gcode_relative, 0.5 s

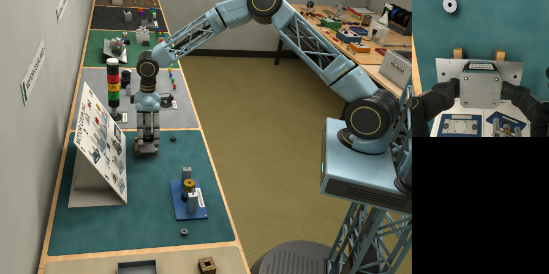R 842 -41 101, -1 1 -100, -45 89 1, 50, tips 0 -38 175, 30 101 174, 0 36 178, -30 105 172. Camera 350 1156 930, 17 -82 -55, -96 -27 10

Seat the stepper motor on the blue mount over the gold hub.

G91 G1 X-68.6 Y62.4 Z82.4 A0.0 B0.0 C0.0 S35.2
M100 (index) 0.0 -3.4 0.9
